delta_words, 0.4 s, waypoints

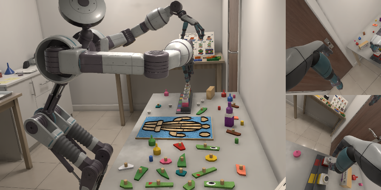R 262 438 1736, 1 100 0, 40 0 92, 16, tips 22 33 153, 23 84 155, 9 54 84. L 340 202 2026, 0 100 0, -88 0 48, 119, tips 22 14 152, 30 -130 154, 6 -130 154. Base. Camera 557, -2 29 96, 100 8 0

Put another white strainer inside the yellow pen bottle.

R right 48 down 7 near 125 ccw 7 open 1t499499500i500500500m500499508 L right 0 B500500500
